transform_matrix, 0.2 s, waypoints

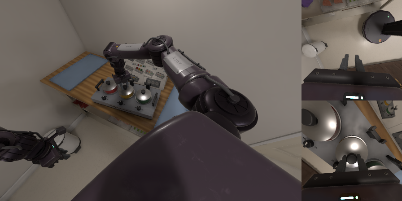R 616 -282 153, 0 0 -100, -21 -98 0, 32. L 437 194 180, 0 0 -100, -100 -7 0, 20. Base. Head -45 55. Camera 106 -50 724, 40 -41 -82, -71 -71 0
right matrix: 0.977 -0.213 0.002 0.616 -0.213 -0.977 -0.002 -0.282 0.002 0.001 -1.000 0.153; gripper: 0.032
left matrix: 0.066 -0.998 0.002 0.437 -0.998 -0.066 -0.004 0.194 0.004 -0.002 -1.000 0.180; gripper: 0.020
base: 0.000 0.000 0.000
head: -0.785 0.961

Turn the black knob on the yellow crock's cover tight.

right matrix: 0.975 -0.221 0.000 0.616 -0.221 -0.975 -0.002 -0.282 0.001 0.002 -1.000 0.151; gripper: 0.050
left matrix: 0.066 -0.998 0.002 0.439 -0.998 -0.066 -0.003 0.194 0.003 -0.002 -1.000 0.180
